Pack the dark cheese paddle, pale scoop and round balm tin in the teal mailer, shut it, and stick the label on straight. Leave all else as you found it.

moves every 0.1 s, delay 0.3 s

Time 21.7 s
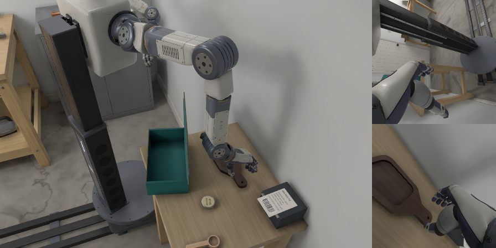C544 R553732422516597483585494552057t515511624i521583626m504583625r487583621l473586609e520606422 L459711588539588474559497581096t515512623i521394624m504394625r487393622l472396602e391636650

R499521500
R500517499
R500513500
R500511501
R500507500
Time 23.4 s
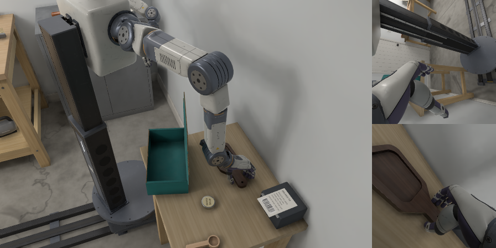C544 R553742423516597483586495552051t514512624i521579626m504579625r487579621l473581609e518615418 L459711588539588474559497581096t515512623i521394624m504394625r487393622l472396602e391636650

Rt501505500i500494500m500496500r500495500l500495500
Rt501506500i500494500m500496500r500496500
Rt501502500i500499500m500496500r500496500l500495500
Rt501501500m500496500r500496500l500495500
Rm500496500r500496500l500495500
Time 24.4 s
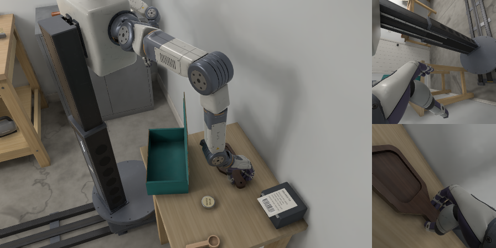C544 R553742423516597483585495552040t514513624i521570626m504565625r487565621l472566609e518615418 L459711588539588474559497581096t515512623i521394624m504394625r487393622l472396602e391636650

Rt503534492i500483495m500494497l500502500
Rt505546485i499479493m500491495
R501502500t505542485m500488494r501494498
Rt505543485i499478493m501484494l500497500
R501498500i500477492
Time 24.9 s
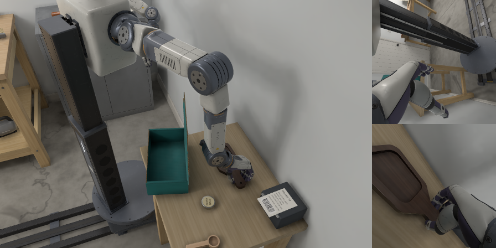C544 R553742422516597483585495552033t514517624i521566625m504565625r487562621l472564609e517615418 L459711588539588474559497581096t515512623i521394624m504394625r487393622l472396602e391636650

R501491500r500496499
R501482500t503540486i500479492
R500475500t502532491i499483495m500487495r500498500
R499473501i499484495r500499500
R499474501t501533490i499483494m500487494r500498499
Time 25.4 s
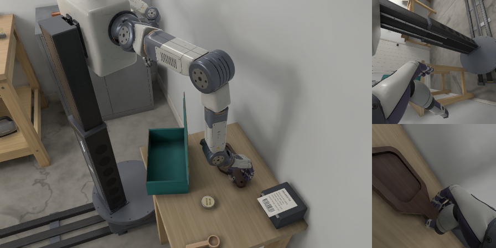C544 R553740422516597483585495552032t515518624i521566625m505564626r488560621l472561609e518614418 L460711588539588475559497581096t515512623i521394624m504394625r487393622l472396602e391636650

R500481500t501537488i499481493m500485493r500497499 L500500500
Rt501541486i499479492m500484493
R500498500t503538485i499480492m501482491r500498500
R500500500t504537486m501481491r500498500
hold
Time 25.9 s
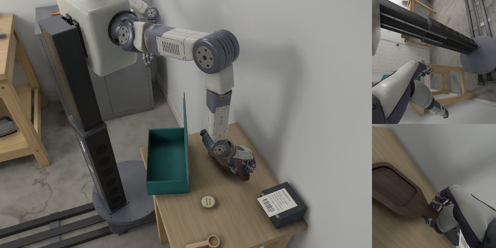C544 R553728422516597483585495552027t515522624i521564625m504565626r488558620l472561609e521602424 L459711588539588474559497581096t515512623i521394624m504394625r487393622l472396602e391636650

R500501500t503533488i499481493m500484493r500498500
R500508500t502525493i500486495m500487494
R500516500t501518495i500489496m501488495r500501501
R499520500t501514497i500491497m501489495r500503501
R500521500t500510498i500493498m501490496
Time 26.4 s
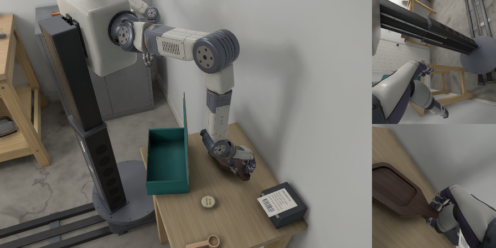C544 R553728422516597483585495552027t514524624i520564625m504566627r488555620l472561609e521602424 L460711588539588474559497581096t515512623i521394624m504394625r487393622l472396602e391636650

R500520500t500506499i500496499m500490496
R500517500t500506499i500497499m500490495
R500510500t501503499i500498499m500501500
Rt502505500i500497500m500500502l500496500
hold
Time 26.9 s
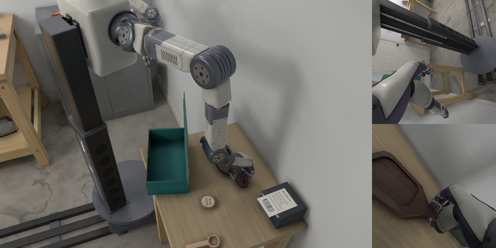C544 R553739422516597483585495552019t514526623i521563625m504557623r488558621l472561609e519611419 L460711588539588474559497581096t515512623i521394624m504394625r487393622l472396602e391636650

hold
hold
Rt502503500i500499500m500502500r500502501l500503501
Rt502496500i501508501m500512501r500512501l498512502
Rt502488501i501518501m500518501r500520501l500521501
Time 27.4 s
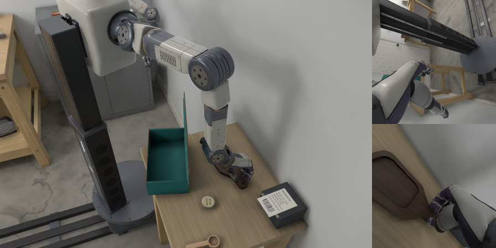C544 R553739422517597483585494552019t513526624i520562625m504557625r488558621l472557609e518613419 L459711588539588474559497581096t515512623i521394624m504394625r487393622l472396602e391636650

Rt502485501i501520501m500521501r500521500l500519500
Rt502483501i500518500m500515500r500514499l501512499
Rt503483501i500506500l501508498
Rt503482501i500501500
Rt501495500
Rt500503500
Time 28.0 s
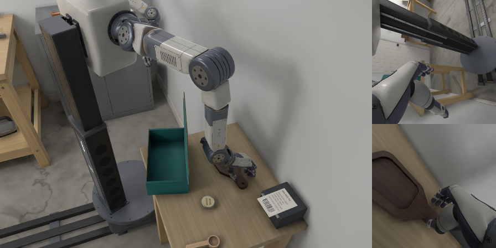C544 R554739423517597483585494552042t513522623i521580626m504578626r488579622l472579611e518613419 L459711588539588474559497581096t515512623i521394624m504394625r487393622l472396602e391636650

Rt499505500l500501500
hold
hold
hold
hold
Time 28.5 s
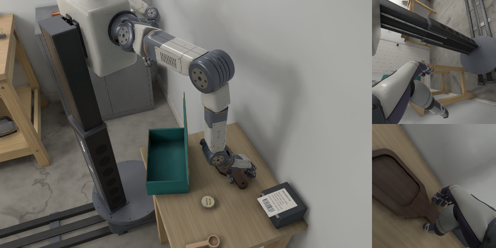C544 R553740422516597483585495552059t516509624i521583626m504583626r487583621l472585609e518614418 L460711588539588474559497581096t515512623i521394624m504394625r487393622l472396602e391636650

hold
hold
R500491501
R500482500
R500479500
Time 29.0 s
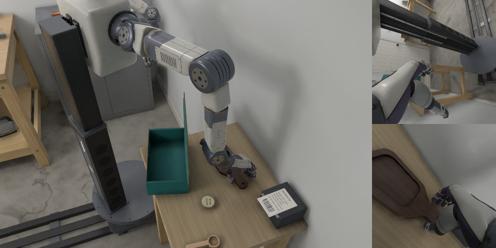C544 R553740422516597483585495552058t515510624i521583626m504583626r487583621l472586609e518614418 L460711588539588475559497581096t515512623i521394624m504394625r487393622l472396602e391636650

R499482500e507483511
R500490500
R500497500
hold
R500500500
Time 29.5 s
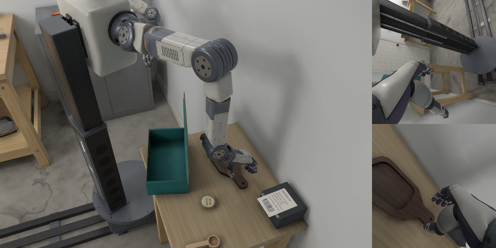C544 R553733422516597483585494552058t515510624i521583626m504583626r487583621l472586609e520606422 L460711588539588474559497581096t515512623i521394624m504394625r487393622l472396602e391636650

hold
R500505499500499500500
R500515497500496500500
R501520495500495500500
R501519495
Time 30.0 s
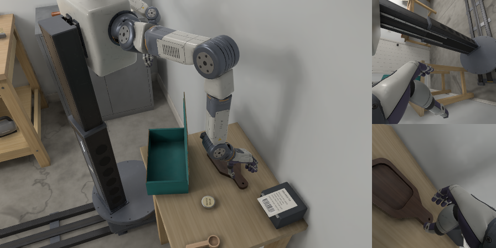C544 R553732422516597483585495552058t515510624i521583626m504583626r487583621l472586609e521605423 L460711588539588474559497581096t515512623i521394624m504394625r487393622l472396602e391636650

R500516497500498500500
R500513500
R500508501
R500504501
hold
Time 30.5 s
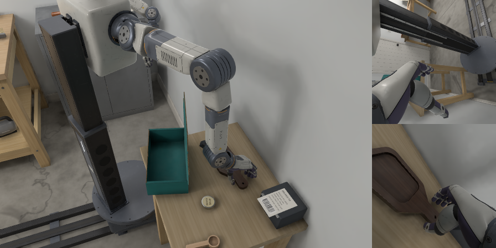C544 R553740421517597484582495556058t515510624i521583626m504583626r487583621l472586609e518614418 L460711588539588475559497581096t515512623i521394624m504394625r487393622l472396602e391636650

Rt502501500
hold
hold
R500502499
Rt502506501i500495500m500495500r500495500l500494500
